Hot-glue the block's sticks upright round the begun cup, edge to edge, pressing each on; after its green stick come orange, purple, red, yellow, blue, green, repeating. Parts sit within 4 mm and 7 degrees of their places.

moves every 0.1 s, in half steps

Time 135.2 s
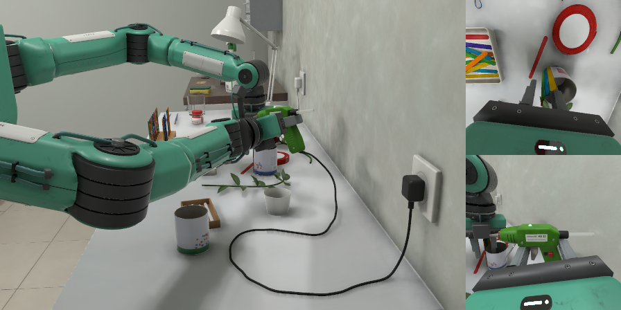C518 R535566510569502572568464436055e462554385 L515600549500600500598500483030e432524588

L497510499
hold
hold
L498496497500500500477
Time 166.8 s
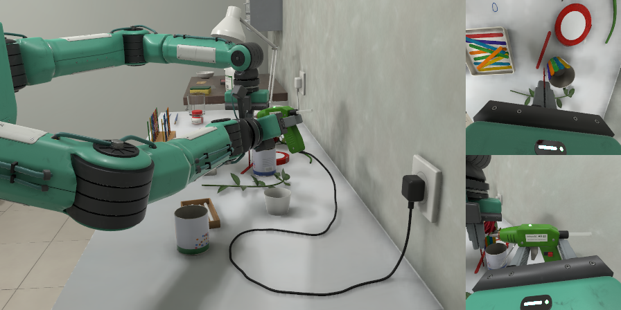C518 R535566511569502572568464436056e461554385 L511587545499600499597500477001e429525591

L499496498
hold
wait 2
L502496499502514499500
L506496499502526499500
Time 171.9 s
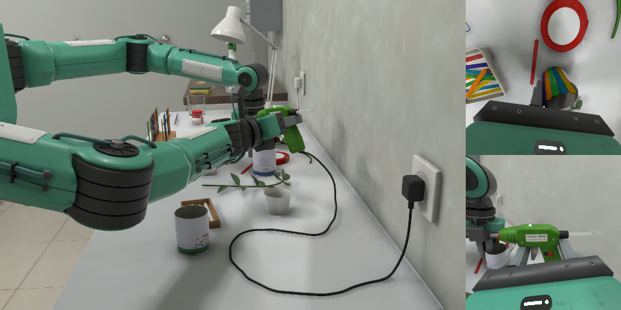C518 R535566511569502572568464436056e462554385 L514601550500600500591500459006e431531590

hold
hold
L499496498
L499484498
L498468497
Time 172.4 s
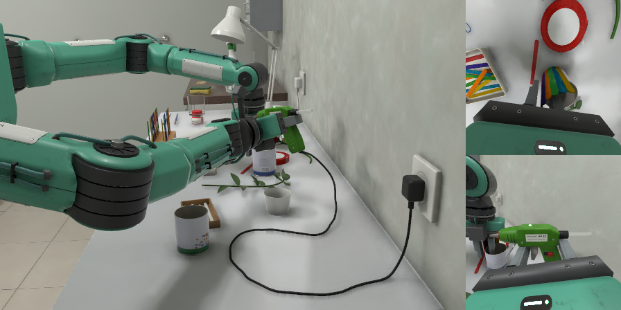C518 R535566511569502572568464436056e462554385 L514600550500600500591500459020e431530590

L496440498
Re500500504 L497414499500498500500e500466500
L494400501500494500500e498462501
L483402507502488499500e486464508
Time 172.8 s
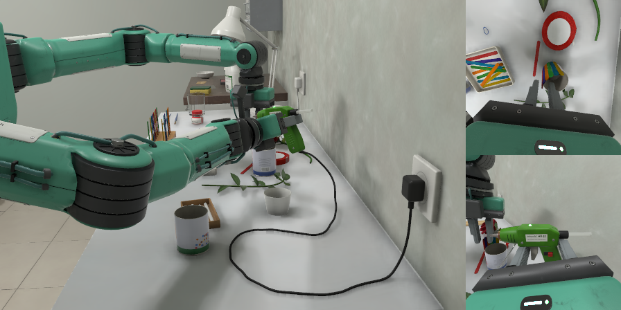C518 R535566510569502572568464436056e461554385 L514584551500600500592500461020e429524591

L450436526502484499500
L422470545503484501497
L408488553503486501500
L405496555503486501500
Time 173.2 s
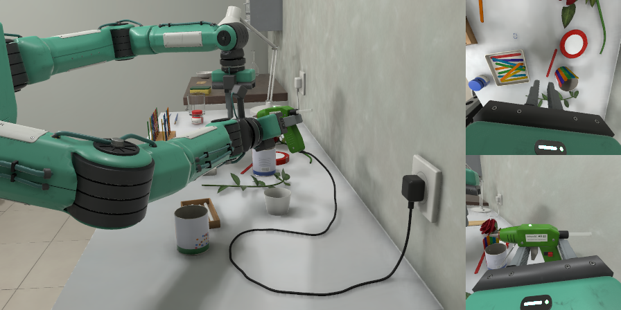C518 R535566511569502572568464436056e462554385 L500575559501600502596500472017e416522600

L405498552500486500500
L405498552500486500500
L406498554501486502500
L406500554503486501500
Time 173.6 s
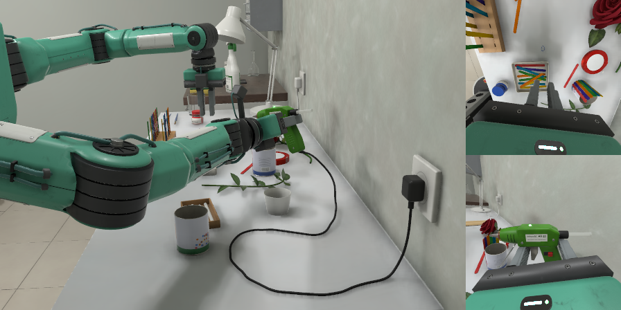C518 R535566511569502572568464436056e462554385 L480575572501600503598500482017e395525609

L406500554503486501500
L405498552501486502500
L405496552501486502500
L408500553503486501500
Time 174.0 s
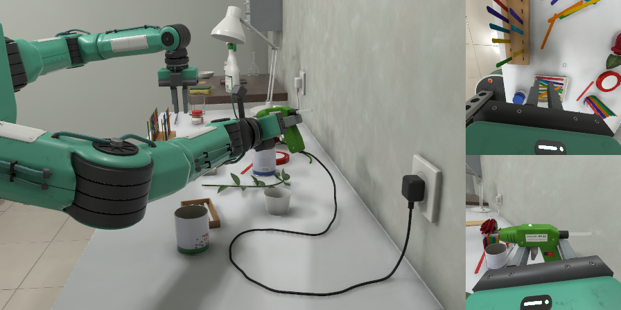C518 R535566511569502572568464436056e462554385 L460575584500600504600500493017e372528613

L415506549503486501500e410518496
L426514540501486502500e424518493
L456522523501490502500e456512495
L485524506500494500500
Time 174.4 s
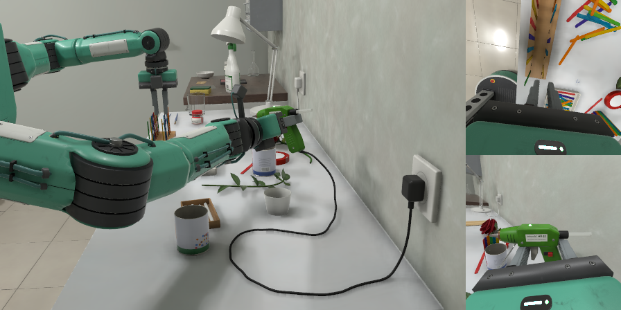C518 R535566510569502572568464436056e462554385 L445578593500600505600500502017e355532612

L497516499
hold
hold
hold
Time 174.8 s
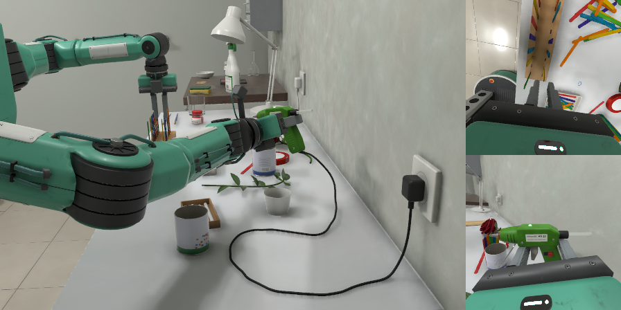C518 R535566511569502572568464436056e462554385 L445581593499600505600500504017e354532612

hold
hold
hold
L499512498
L499528498
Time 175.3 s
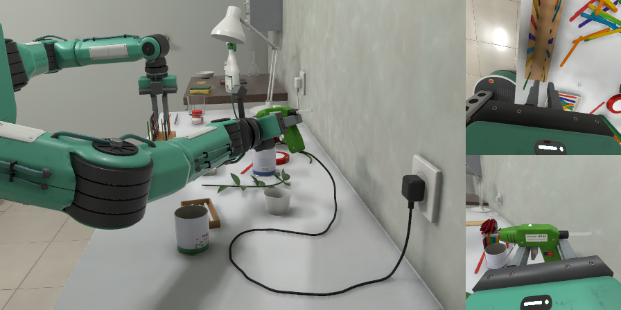C518 R535566510569502572568464436056e462554385 L445583593500600505600500504017e354532612

L497534499500502500500
L497532499
L497518499
hold
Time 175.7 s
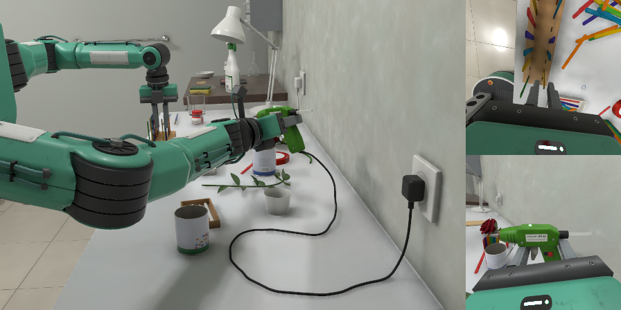C518 R535566511569502572568464436056e462554385 L445589593499600505600500503017e354531612

L498498497499500498500
L499498498499500498483
hold
hold
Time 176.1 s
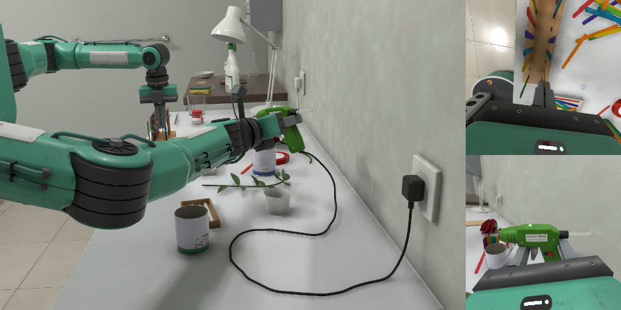C518 R535566510569502572568464436056e462554385 L445589593500600504600500503001e354531612

hold
L497496499
L497492499497500499500
L498484501496500500500
L498462501
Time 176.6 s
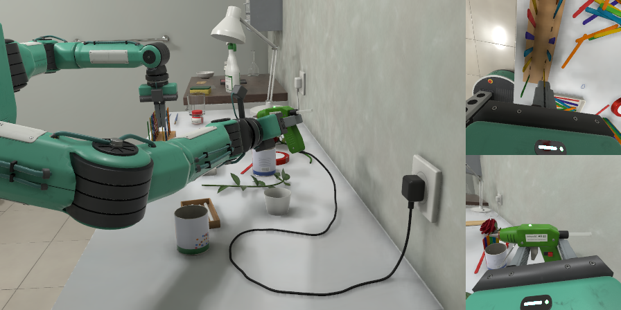C518 R535566511569502572568464436056e462554385 L445588594500600503600500503001e353531612

L499438498
L498412497500502500500
L497394495500504500500
L499390494500510500500e529500502
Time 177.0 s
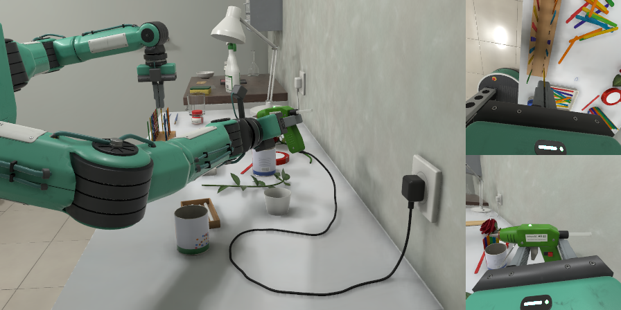C518 R535566511569502572568464436056e462554385 L445570594500600502600500501001e355531612

L506392490500516500500e540498505
L527416466500518500500
L552448438500520500500
L568472422500520500500
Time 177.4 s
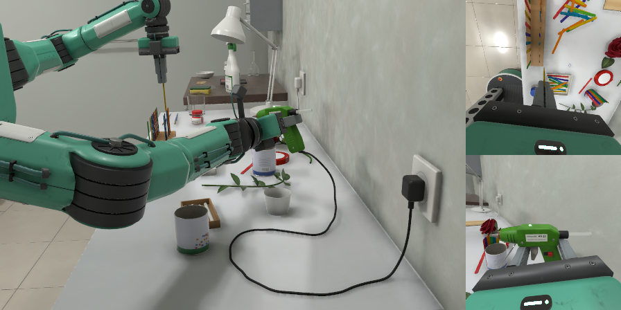C518 R535566511569502572568464436056e462554385 L451552587501600502599500488001e367528613

L572488417500518500500
L574494416498516501500
L574494416498516501500
L574492416500518500500e597468476
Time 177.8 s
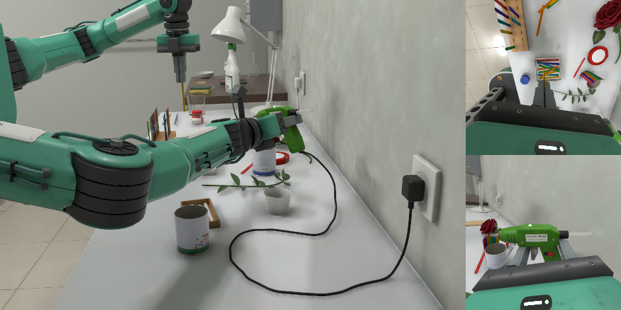C518 R535566511569502572568464436056e462554385 L467551569500600501597501475001e389523610

L573492414501518497500e598468469
L571490415499516498500
L571494415500516500500
L574492416499518498500
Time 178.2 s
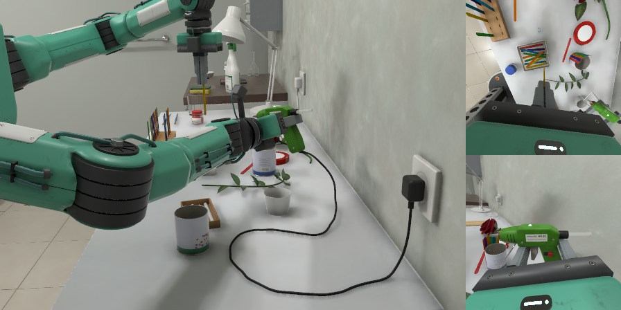C518 R535566510569502572568464436056e462554385 L483549550500600501593501463001e410517602

L574492416499518498500
L572492417500518500500
L570492418500516500500
L563494429499514498500
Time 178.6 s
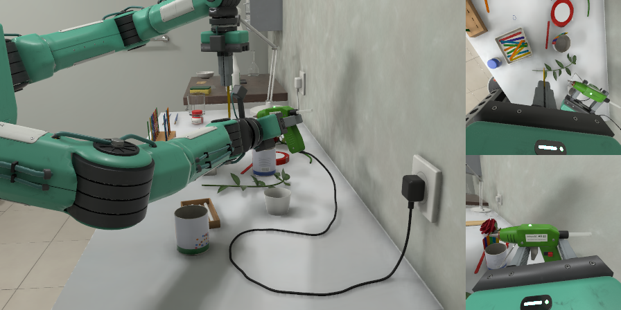C518 R535566510569502572568464436056e462554385 L500548532499600501587501451001e430514589

L553494444499512498500e554488450
L538496462499508498500
L527496475501506497500
L514498488
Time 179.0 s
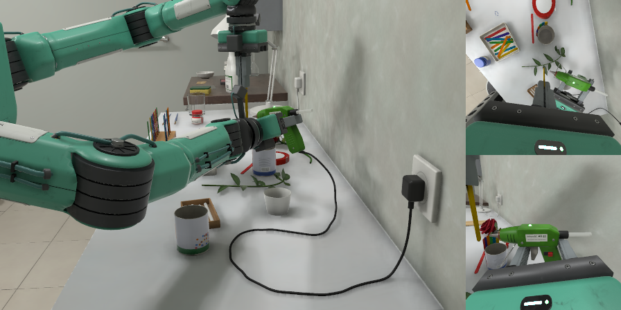C518 R535566511569502572568464436056e462554385 L509548523500600500583500445001e438512581

hold
hold
hold
hold
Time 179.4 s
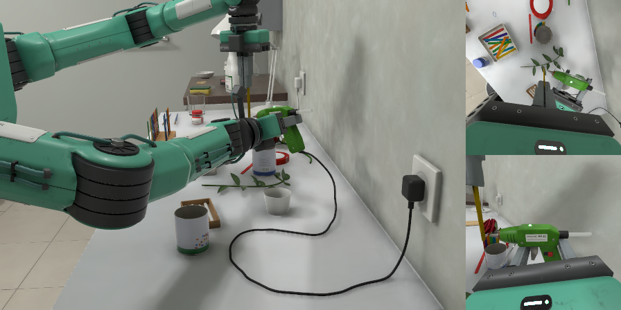C518 R535566511569502572568464436056e462554385 L510548522500600501583500444001e439511580

L503502494
L508506491498500501500
L507508492
L504508495
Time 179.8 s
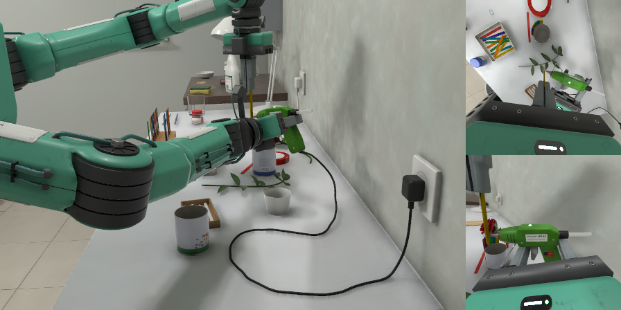C518 R535566510569502572568464436056e462554385 L512550521500600500583500444001e440512579

hold
hold
R499496498500500500490
hold
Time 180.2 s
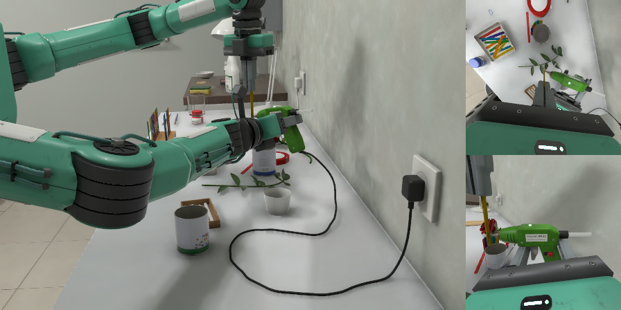C518 R535566510569502572568464436053e462554385 L512550521500600500583500444001e440513579

hold
hold
R496496498499500498503 L496500498
L496508498
L498518497
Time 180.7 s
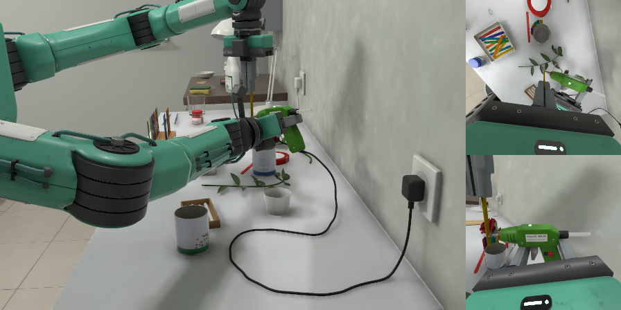C518 R535566510569502572568463436055e462553385 L512551521500600500583500444001e440513579

L499526498
L497528499
L497524499
L498518497
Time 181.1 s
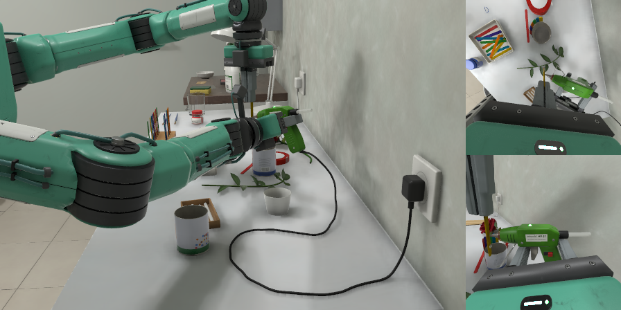C518 R535566511569502572568463436055e462553385 L512557521500600500583500444001e440516580

L498510497
hold
hold
R497498499500500500491
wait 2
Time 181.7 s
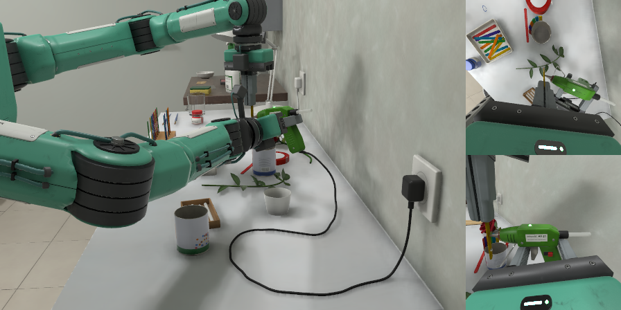C518 R535566511569503572568463436055e462553385 L512559521500600500583500444001e440517580

hold
hold
hold
hold
hold
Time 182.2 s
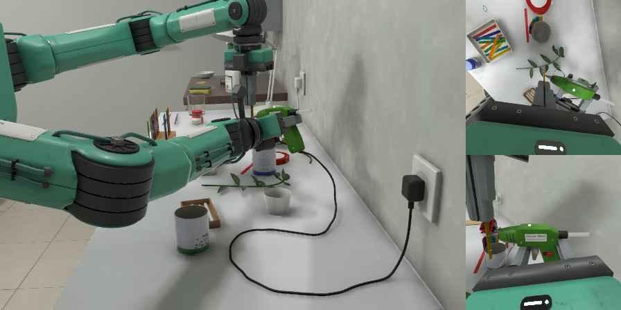C518 R535566511569503572568463436053e462553385 L512559521500600500583500444001e440517580

R496496498500500500503 L498500497
L499504498
L492504507
L478504522500498500500
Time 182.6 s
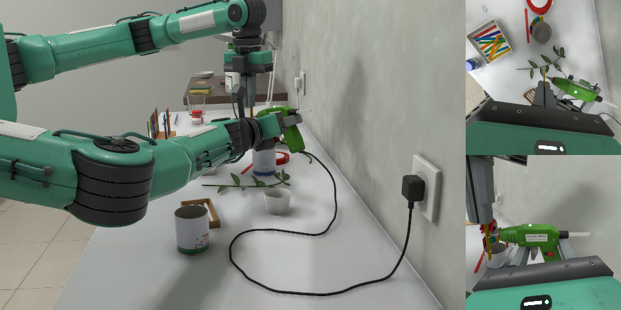C518 R535566510569503572568463436056e462553385 L511560522500600500583500445001e440517580

L474500547500490500500e466502533
L479494576500480500500e461496536
L487504593500474500500
L489530589500470500500
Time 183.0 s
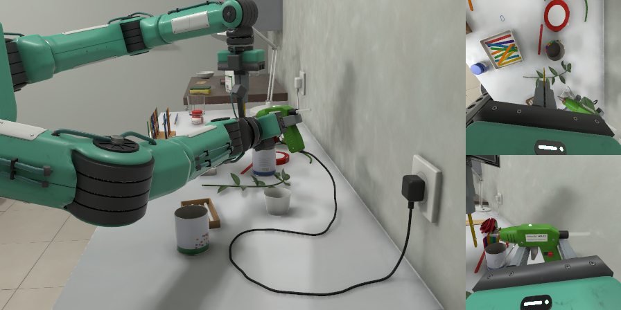C518 R535566511569503572568463436056e462553385 L507562540500600500591500458001e431518589

L492558567500468500500
L498580529500470500500
L505586504500478500500
L511572496500490500500e514524492
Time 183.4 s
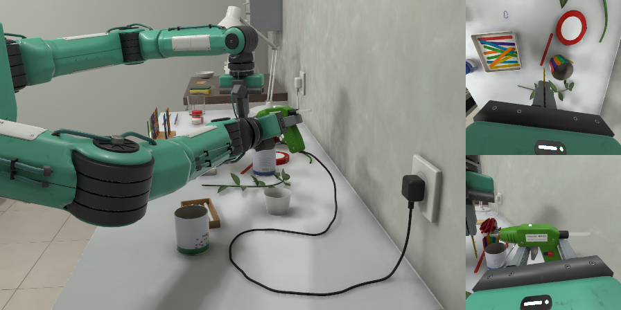C518 R535566510569503572568463436056e462553385 L508579546499600499597500476001e427525593

L514554496500496500500e515514487
R497496499 L513538495
L509522495
L503504498
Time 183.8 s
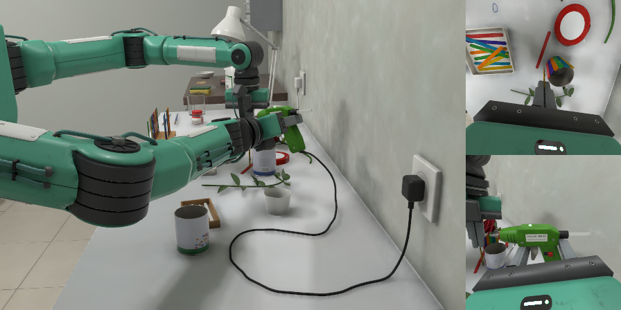C518 R535566511569503572568463436056e462553385 L511587545499600499597500477001e429527591

L497500499
hold
hold
hold
L502496499502514499500
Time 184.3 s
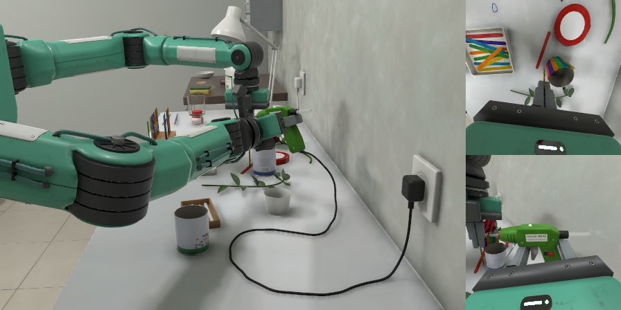C518 R535566511569503572568463436056e462553385 L511587546500600499597500476001e429527591

L503496501502528499500
L504498500500522500500
L504502500500510500500
L501504502500506500500
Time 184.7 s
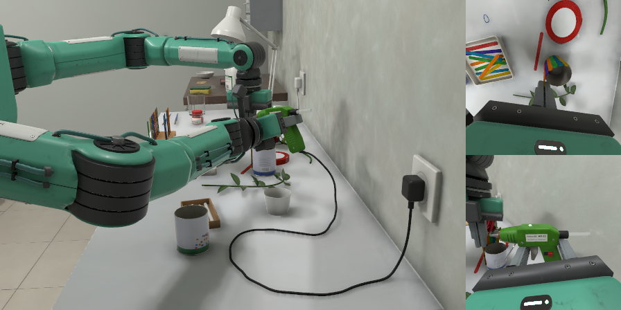C518 R535566511569503572568463436056e462553385 L512587546500600499593500463001e430528590

L498504501500510500500
L499506503
L499506503
L498506501502496499500
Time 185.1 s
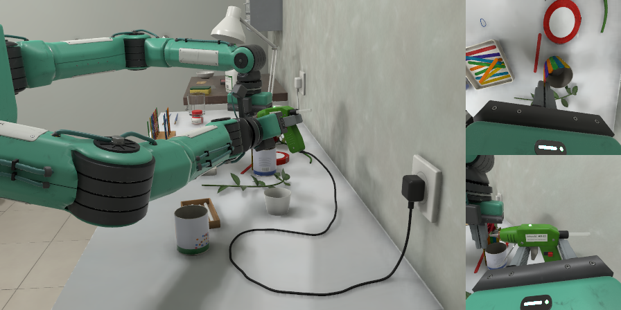C518 R535566511569503572568463436056e462553385 L512589547499600499591500460001e430528591

L500506500502490499500
L500506500500484500500
L502504499500482500500
L501502497500482500500
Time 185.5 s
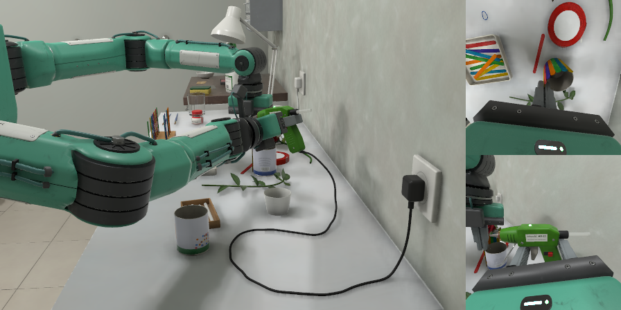C518 R535566511569503572568463436056e462553385 L513591547500600500596500470001e430529590

L501500497500484500500
hold
L499498498500498500529
hold
